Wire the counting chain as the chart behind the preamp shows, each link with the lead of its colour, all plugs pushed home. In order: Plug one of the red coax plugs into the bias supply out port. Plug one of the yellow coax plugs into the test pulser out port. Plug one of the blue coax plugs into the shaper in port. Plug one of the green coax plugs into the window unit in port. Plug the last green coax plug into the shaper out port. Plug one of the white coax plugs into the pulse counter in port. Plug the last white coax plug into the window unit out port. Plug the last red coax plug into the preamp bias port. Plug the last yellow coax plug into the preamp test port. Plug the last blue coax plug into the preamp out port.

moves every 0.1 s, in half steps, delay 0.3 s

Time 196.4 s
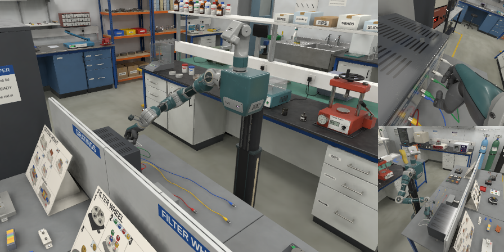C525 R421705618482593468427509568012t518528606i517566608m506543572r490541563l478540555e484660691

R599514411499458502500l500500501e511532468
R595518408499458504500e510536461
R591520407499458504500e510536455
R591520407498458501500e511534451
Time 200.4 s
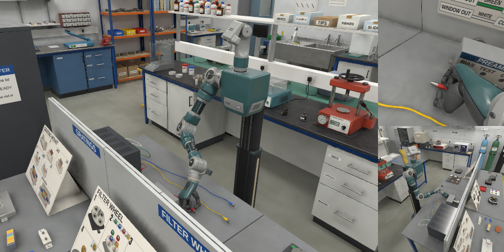C525 R511737518527591467423500436011t518528606i518566607m506543574r490540566l479539560e500685631

Ri500496501
Rt499501501i500496501
Rt500502501i501495501
Rt500503500i501495500
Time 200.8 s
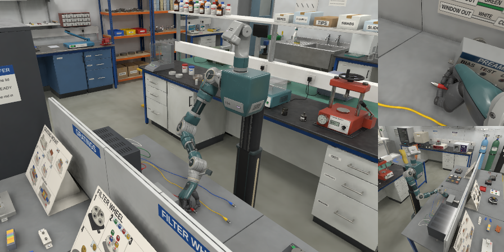C525 R511737518527591468423500436005t518532606i518562607m506543574r490540566l479539560e500685631

Rt500501500i500499500
Rt500508496i501492495m500500499r500500499l500500499
Rt502517490i503485489m500500497r500500497l501500497
Rt503523485i505479484
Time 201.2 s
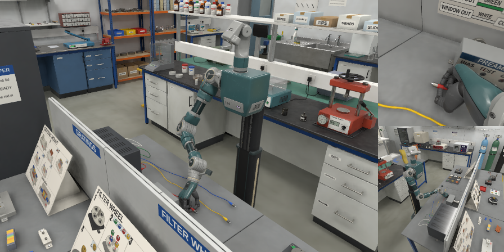C525 R511737518527591467423500436001t518534606i519557608m506543574r490540566l479539560e500685631

Rt503521486i505480486m500500497r500500497
Rt503522486i505479486m500500497r500500497l501500498
Rm500500497l500500498
Rm500500497r500500497l500500498
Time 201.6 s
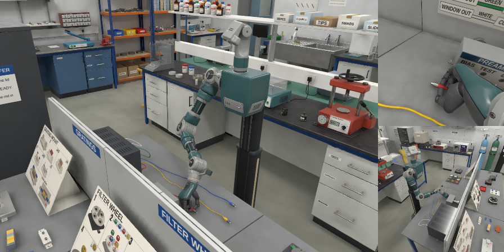C525 R511738518527591468424500436000t518536605i519556607m506543572r490540563l479539557e500685631

Ri505479485m500500497r500500497l500500498
hold
Rm500500497r499501498l500501498
hold
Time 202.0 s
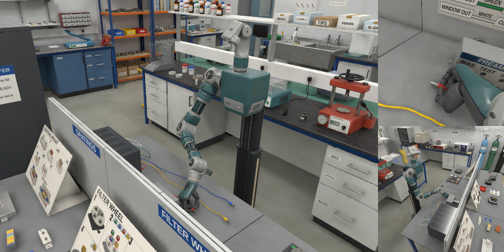C525 R511738518527591467424500436000t518536605i519556607m507543569r491540561l479539555e500685631

hold
R501492502m500501498r500501499l500501499
R503478503500504500500e492494500
R505468505500510500500t502520487i504480486r500501499l500501499
R509468513502520499500t502516490i504484489m500501498r500501498l500501498
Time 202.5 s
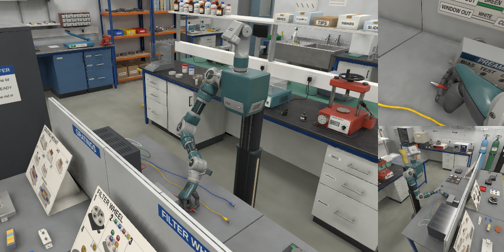C525 R511737518527591468423500436000t518536605i519556607m507543564r490541558l479540552e500685631

R515468523505536497500t501512493i503487492
R519468530505550497500t500511494i502489493r500501499
R518472532505562495500t501513493i503487492r499502500e561526489
R514478531504570493500t502516491i503485490m500500501e566522476
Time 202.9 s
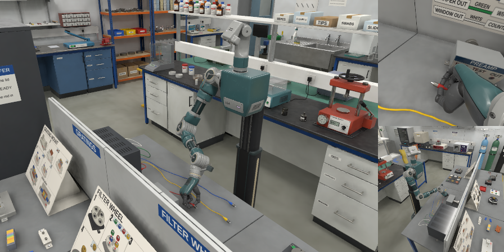C525 R511732519525591466419501442000t518536605i519556607m507545563r490542556l478541551e500685632

R507484527504572493500t503519488i502483488r500501500l500500501e570516469
R502490523504572493500t503521486i504481486e564508461
R501496519504572493500t504522485i505479485e538496452
R498500516502572492500e511486445
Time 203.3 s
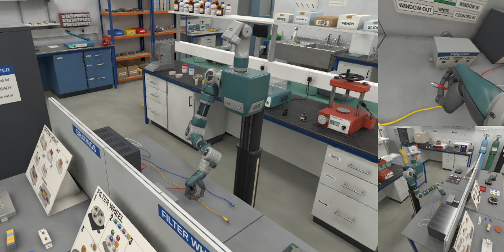C525 R514726526513591461402506481000t517536606i519556607m507545561r490543555l478542550e512690630

R489506510500572492500e497478441
R484512506498572491500e493472442
R482516499498566491500e488470443
R477518494498556493500e483468448
